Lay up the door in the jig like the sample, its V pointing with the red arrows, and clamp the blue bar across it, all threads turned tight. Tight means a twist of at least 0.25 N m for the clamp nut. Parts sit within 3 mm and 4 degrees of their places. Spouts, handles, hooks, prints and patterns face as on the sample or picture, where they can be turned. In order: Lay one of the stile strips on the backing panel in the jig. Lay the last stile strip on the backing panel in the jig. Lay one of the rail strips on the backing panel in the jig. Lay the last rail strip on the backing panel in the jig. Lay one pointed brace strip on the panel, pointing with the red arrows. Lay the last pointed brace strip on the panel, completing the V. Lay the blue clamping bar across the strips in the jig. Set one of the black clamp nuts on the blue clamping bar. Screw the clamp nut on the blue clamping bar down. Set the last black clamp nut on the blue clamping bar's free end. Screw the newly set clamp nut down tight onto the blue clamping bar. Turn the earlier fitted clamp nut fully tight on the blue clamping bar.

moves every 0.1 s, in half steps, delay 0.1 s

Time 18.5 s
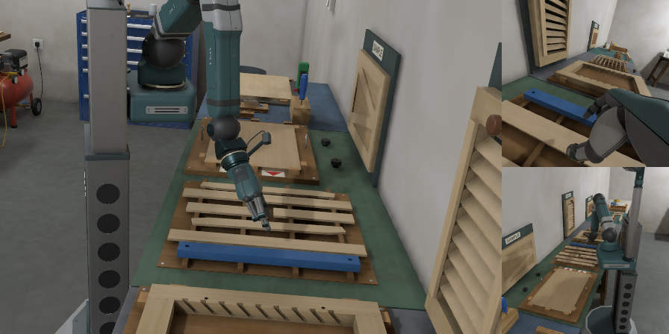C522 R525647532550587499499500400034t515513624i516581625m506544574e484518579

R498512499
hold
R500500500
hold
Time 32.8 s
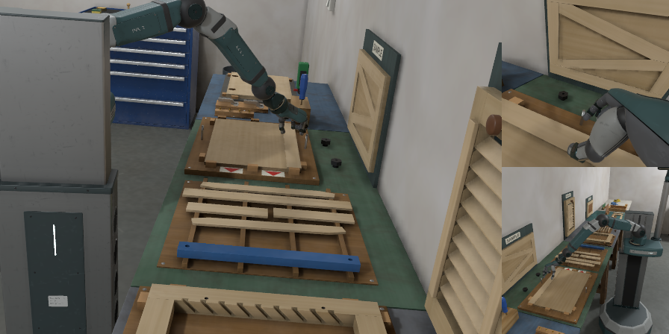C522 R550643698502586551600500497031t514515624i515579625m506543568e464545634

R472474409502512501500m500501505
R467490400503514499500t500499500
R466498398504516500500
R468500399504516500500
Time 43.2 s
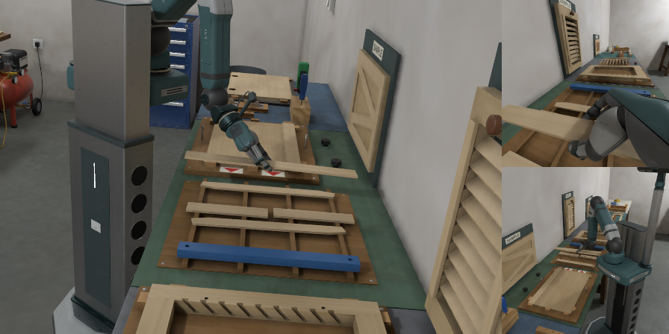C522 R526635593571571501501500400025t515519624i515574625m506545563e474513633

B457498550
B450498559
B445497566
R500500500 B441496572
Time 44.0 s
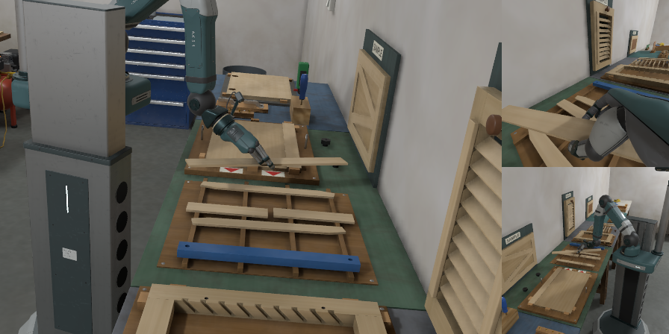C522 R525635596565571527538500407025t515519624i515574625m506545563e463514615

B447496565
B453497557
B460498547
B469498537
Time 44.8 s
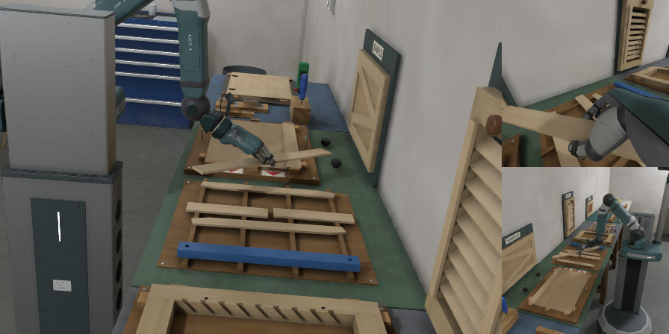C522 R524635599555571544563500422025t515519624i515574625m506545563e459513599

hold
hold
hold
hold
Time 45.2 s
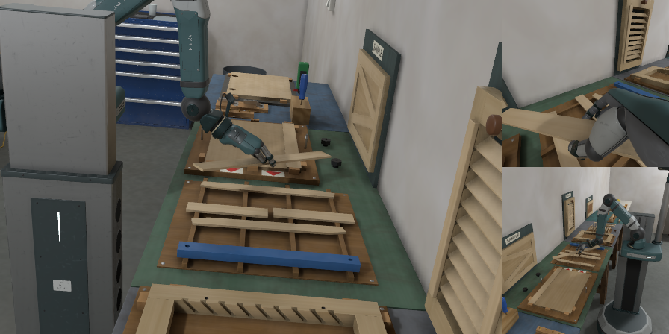C522 R524635599555571544563500422025t515519624i515574625m506545563e459514599

hold
hold
hold
R496500511500498500500 B500500500
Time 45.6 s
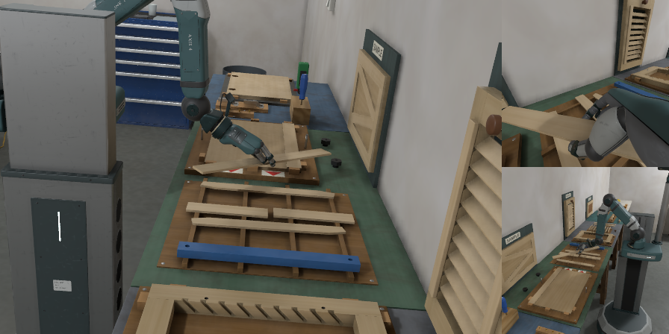C522 R524635599555571544563500422025t515519624i515574625m506545563e459514599

R490500526500494500500
R482498551500488500500
R475498572500484500500
R470500585500480500500
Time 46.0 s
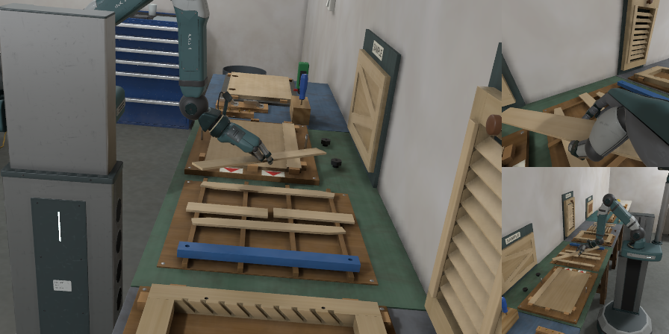C522 R522635605553571547566500425025t515519624i515574625m506545563e459513602

R468500595500478500500
R467498599501476498500
R467498599501476498500
R465500598500474500500
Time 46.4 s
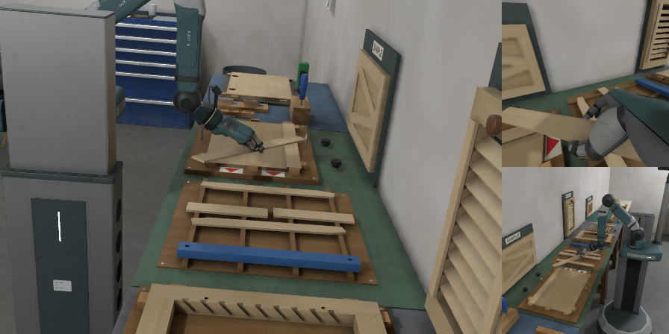C522 R515635624545571555577500437025t515519624i515574625m506545563e459513611

R467500599500474500500
R467500599502474501500
R467500599502474501500
R467498599500474500500
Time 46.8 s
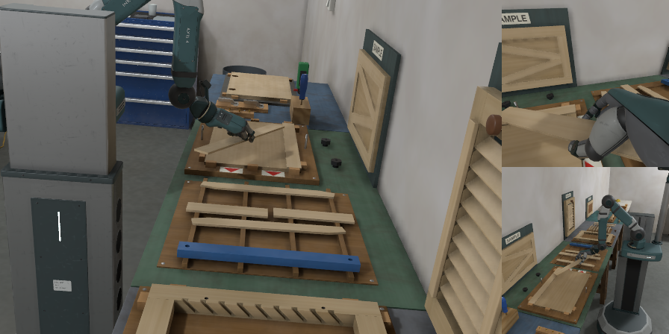C522 R507635645534571562588499452025t515519624i515574625m506545563e457512623

R466498601500474500500
R464500600501474498500
R465500598501474498500
R467498599502476501500
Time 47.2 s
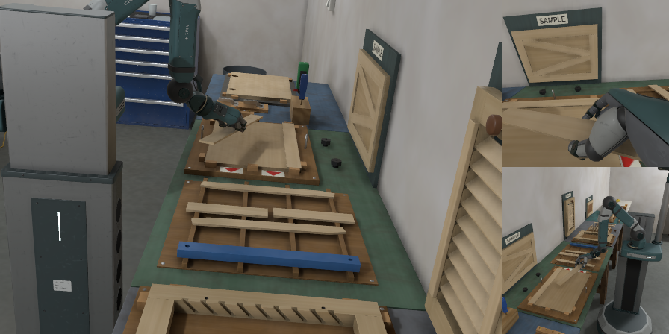C522 R499635666522571567595499470025t515519624i515574625m506545563e453513634

R466500601502476501500
R465502598500476500500
R466510594500478500500
R472532575500482500500
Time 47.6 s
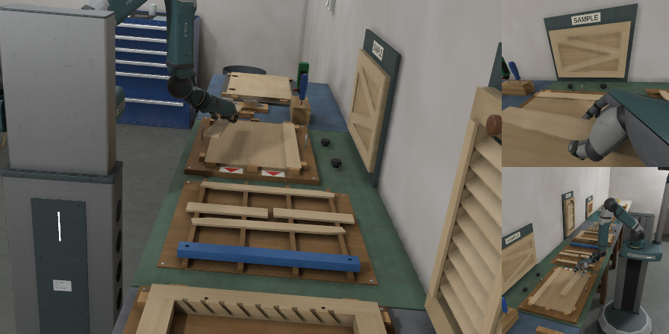C522 R492635687509571570599499488025t515519624i515574625m506545563e448514644

R480552555500488500500
R490550530502494501500
R496534511
R497516501
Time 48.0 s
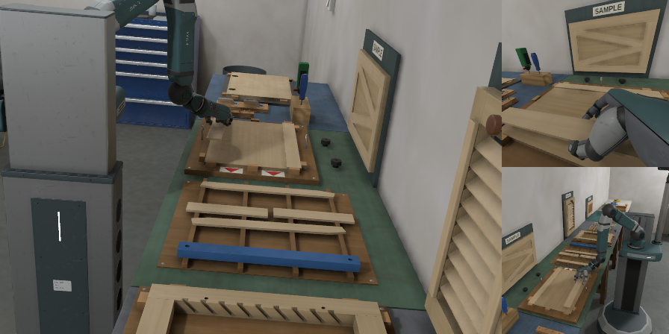C522 R487644700502571571600499498025t515519624i515574625m506545563e449522653

hold
hold
hold
R498514499499498497500
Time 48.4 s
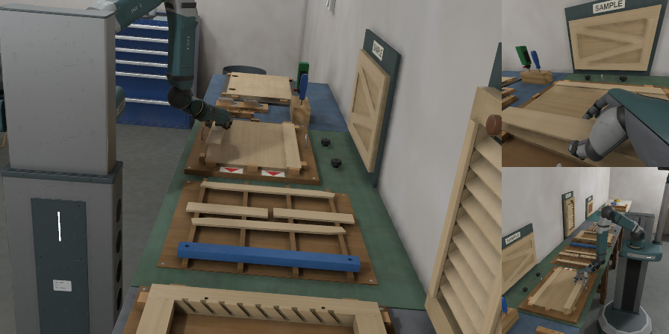C522 R487646700502570571600499498025t515519624i515574625m506545563e450524655

R498526499
R500530500
R500528500
R500524500
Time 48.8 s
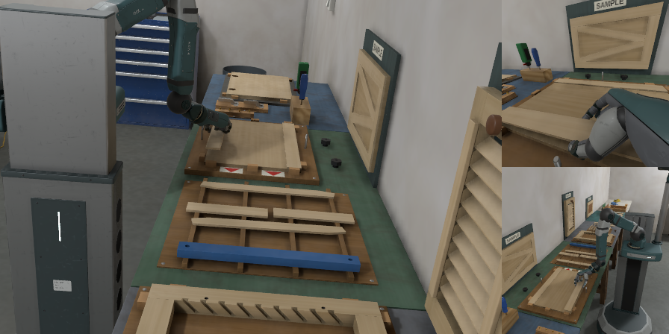C522 R487651700502571571600498499025t515519624i515574625m506545563e453529657

R501520503
R500514504
R501504507501500503500
R500502504
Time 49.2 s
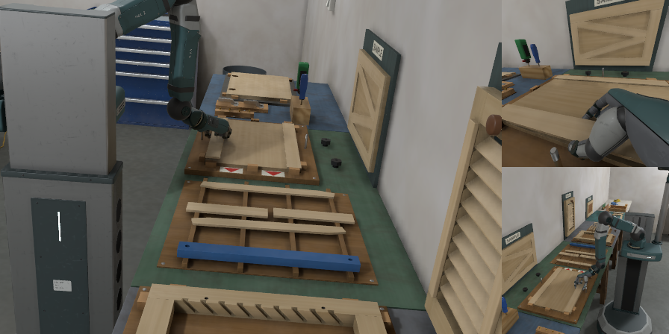C522 R487655700502570571600498499025t515519624i515574625m506545563e454533658

hold
hold
R500500500500500500500
hold
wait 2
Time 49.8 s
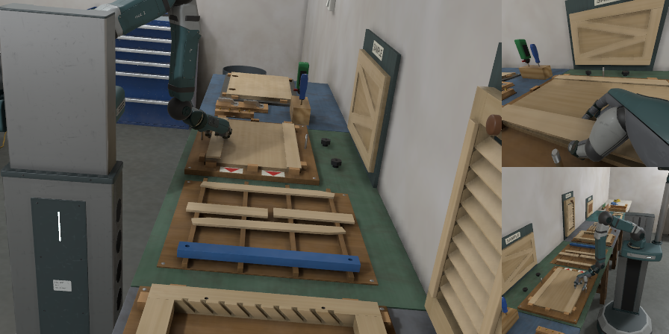C522 R487655701502570571600499499025t515519624i515573625m506545563e454533658

Rt500507499i501493499
Rt500501500i500499500
Rt500498500i500502500
Rt500497500i500504500
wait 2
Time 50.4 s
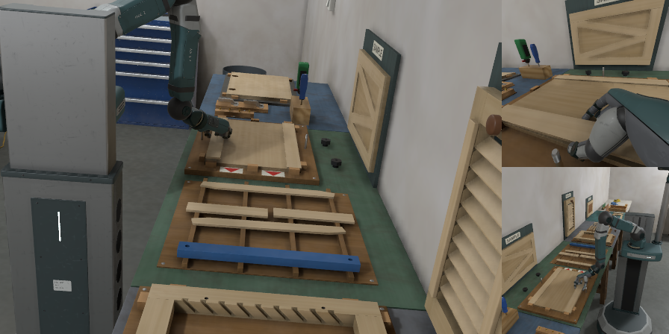C522 R487655701502570571600499499029t515516624i515575625m506545563e454533658

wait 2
R497500501
R493502501499500502500
R489502500499500504500
R489502500499500504500
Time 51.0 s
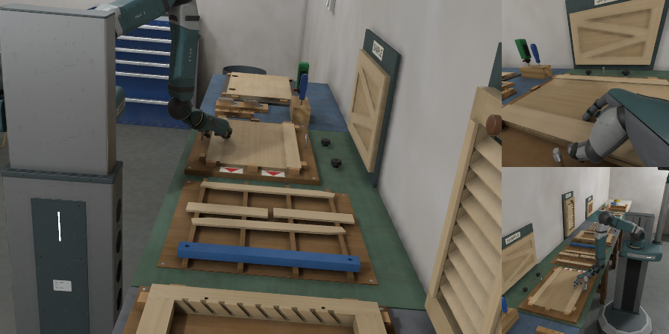C522 R487655701501570571600499499031t515515624i516578625m506545563e454533659

R492502499i499498500
R496502500499500502500i499497500
Ri499496500
R504500501500500500500
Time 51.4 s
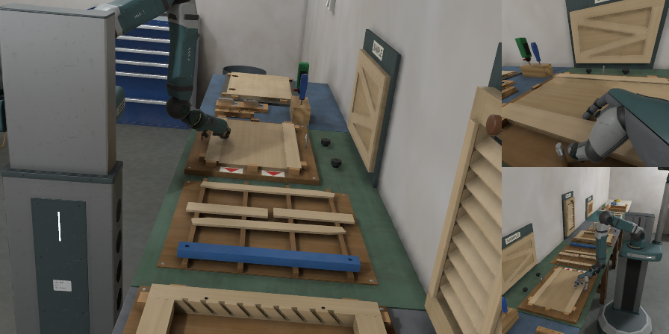C522 R485655701500571571600501499032t515515624i516580625m506545563e453532659

R506494500
R504482500i499496499
R500462500500500500500i500499500m500500501
R498438499i500502500m500499505
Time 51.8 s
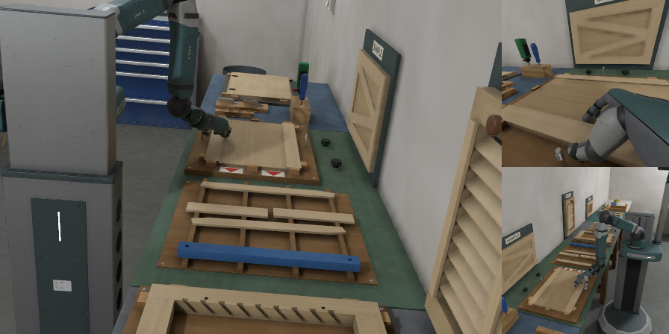C522 R486654701501571571600500499030t515515624i515576625m506545563e453531658

R500430500m500499507
R500444500i500503500m500499507
R499466502m500500506
R499486502
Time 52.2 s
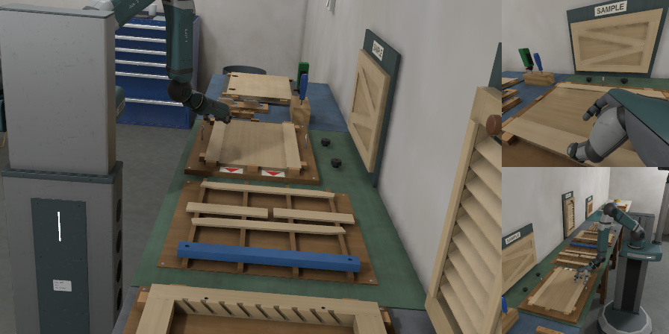C522 R486641701501571571600500499031t515515624i515578625m506543570e447519652

R499496502
Rm500500501
hold
B502500498
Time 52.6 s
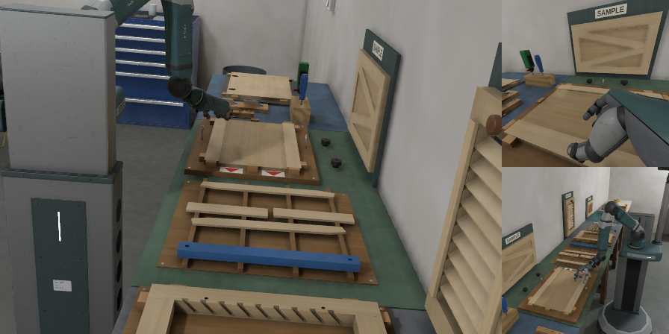C522 R486639701500571571600501499031t515515624i515579625m506543574e446517651

B509500489
B520500475
R501502503 B531499461
R503502503 B541498449
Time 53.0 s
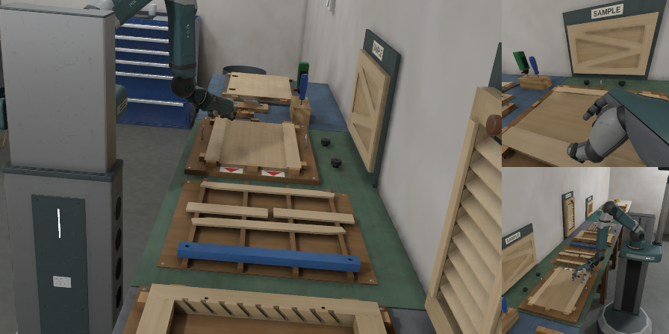C522 R491638702504571571600500494031t515515624i515579625m506543574e448517654

B548497440
R503500499 B553497434
B556497430
B557496429
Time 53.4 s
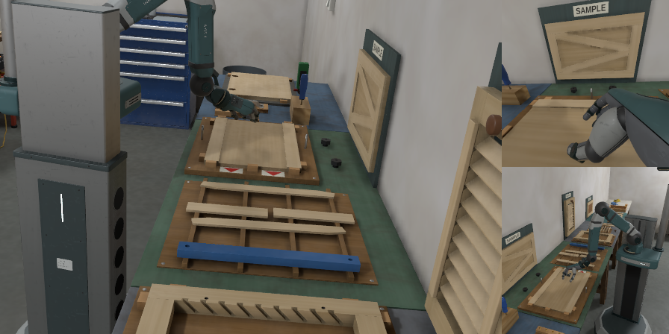C522 R512639703518571568597500475031t515515624i515579625m506543574e459517664

B555496431
B549497439
B542498448
B533498459
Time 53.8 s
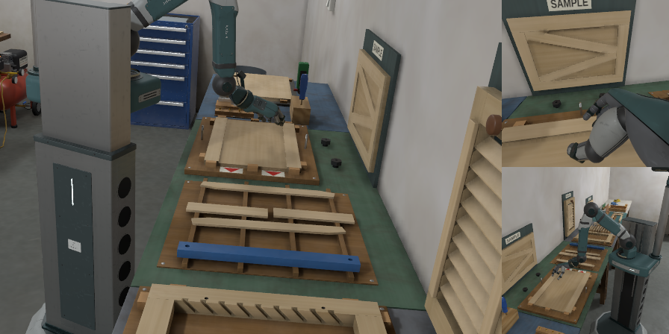C522 R534639701531571563590500456031t515515624i515579625m506543574e475517673

R498500499 B523499471
B510499487
R498498499 B502499495
B501499491
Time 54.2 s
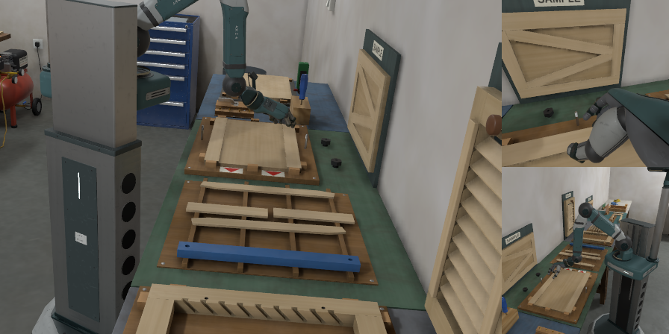C522 R542639700535571561586500450031t515515624i515579625m506543574e483517677

B503499483
B504499475
R500500500 B505499469
B507499463
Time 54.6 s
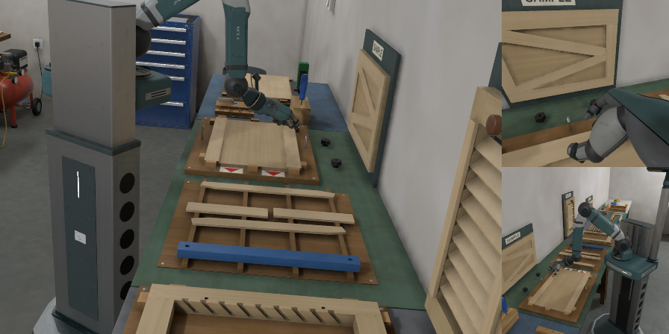C522 R545639694539571559583500445031t515515624i515579625m506543574e484517675

R501500498 B508499457
B509499452
B510499446
B511499441
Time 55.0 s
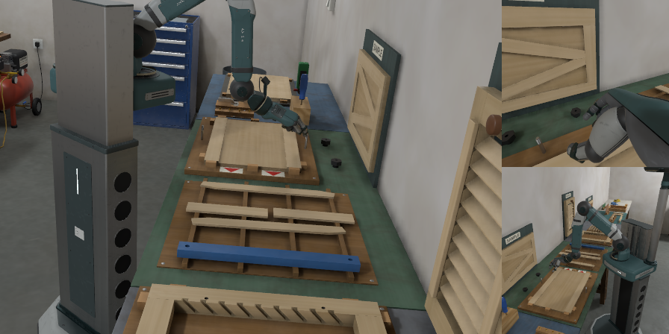C522 R552639677547571553575500434031t515515624i515579625m506543574e489517668

B512499436
B512499432
B513498428
R499500497 B514498424
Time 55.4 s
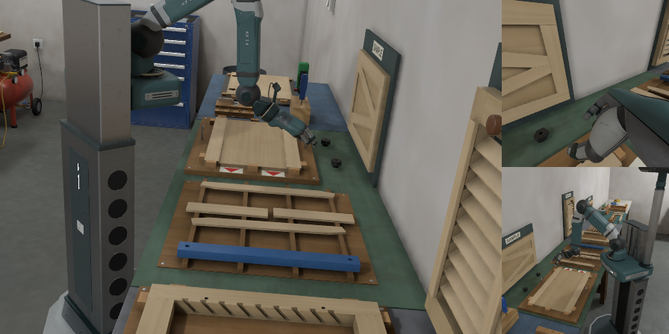C522 R558639653556571543560500420031t515515624i515579625m506543574e494517657

B514498422
B514498421
B514498420
B515498419
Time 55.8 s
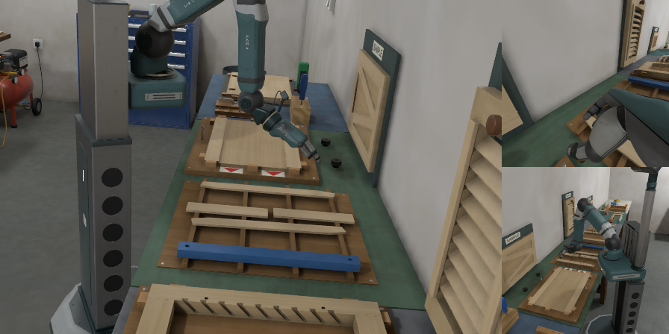C522 R558639622565571527538500408031t515515624i515579625m506543574e497517642

B515498418
B515498418
B514498420
B513498423
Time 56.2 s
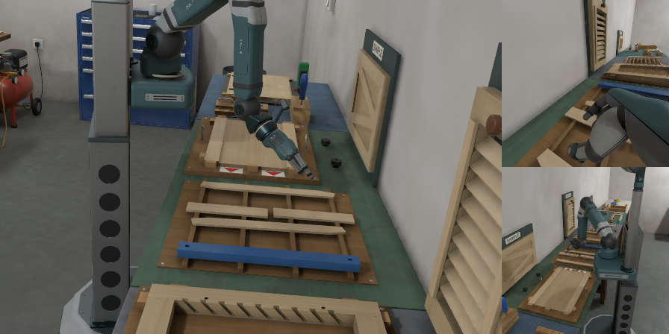C522 R551639592570571510514500401031t515515624i515579625m506543574e497517626

B513498425
B513498427
B512498431
B511498436
